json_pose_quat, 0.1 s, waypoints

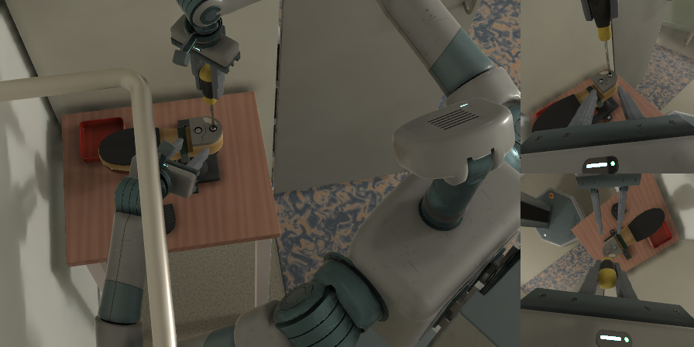R 594 12 346, -1 0 -100, 97 22 -1, 31. L 570 95 218, 33 -73 -60, -91 -42 0, 50. Base. Camera -95 530 1586, 34 -33 -88, -68 -73 1
{"right": {"position": [0.594, 0.012, 0.346], "rotation": [0.004, -0.623, -0.782, 0.004], "gripper": 0.031}, "left": {"position": [0.570, 0.095, 0.218], "rotation": [0.241, 0.754, -0.483, 0.375], "gripper": 0.050}, "base": [0.000, 0.000, 0.000]}

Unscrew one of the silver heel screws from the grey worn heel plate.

{"right": {"position": [0.594, 0.013, 0.346], "rotation": [0.005, -0.895, -0.446, 0.002], "gripper": 0.000}, "left": {"position": [0.571, 0.095, 0.218]}, "base": [0.000, 0.001, 0.000]}
